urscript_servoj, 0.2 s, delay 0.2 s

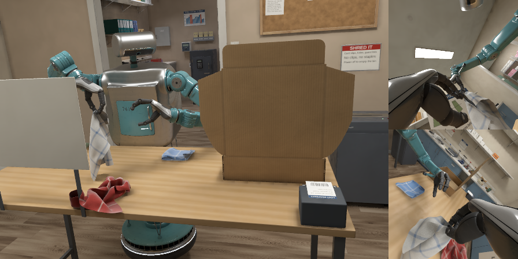R joints 112 5 -80 50 118 -79 -43, 561 42 288, 0 0 -100, -3 100 0, 0, tips 17 42 122, 21 57 125, 4 56 124. L joints 8 53 -6 125 159 -24 -99, 456 165 242, 54 -78 -30, -14 27 -95, 59, tips 15 -10 124, 21 -84 125, 4 -84 125. Torso joints 255. Base. Camera 1676 760 536, -93 -27 -27, -26 96 -7
servoj([1.9617, 0.0831, -1.3973, 0.8760, 2.0630, -1.3845, -0.7548]) # right
rq_move(255) # right
set_thumb([0.017, 0.042, 0.122]) # right
set_index([0.021, 0.057, 0.125]) # right
set_middle([0.004, 0.056, 0.124]) # right
servoj([0.1415, 0.9210, -0.1053, 2.1854, 2.7724, -0.4238, -1.7300]) # left
rq_move(98) # left
set_thumb([0.015, -0.010, 0.124]) # left
set_index([0.021, -0.084, 0.125]) # left
set_middle([0.004, -0.084, 0.125]) # left
set_torso([0.255])
set_base([0.000, 0.000, 0.0000])

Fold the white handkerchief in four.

set_thumb([0.016, 0.047, 0.121]) # right
set_index([0.020, 0.051, 0.123]) # right
set_middle([0.004, 0.054, 0.124]) # right
rq_move(97) # left
